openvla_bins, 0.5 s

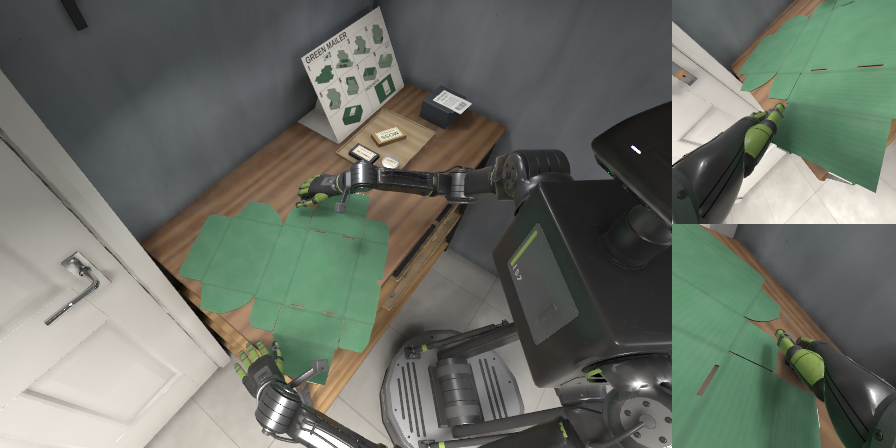R -52 -55 1156, -11 50 86, -91 -40 11, 0, tips 64 96 80, 23 80 105, 4 84 111, -13 79 106, -31 69 92. L -134 361 867, 9 59 81, 61 61 -51, 28, tips 56 -104 74, 26 -141 100, 5 -153 102, -17 -145 97, -40 -123 85. Base. Camera 1770, 0 -58 -82

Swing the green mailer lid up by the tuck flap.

157 139 127 128 128 128 1 128 128 128 128 128 128 128 128 128 128 128 128 128 128 128 132 129 133 128 128 128 75 128 128 128 129 128 127 128 128 128 128 128 128 128 128 128 128 128 128
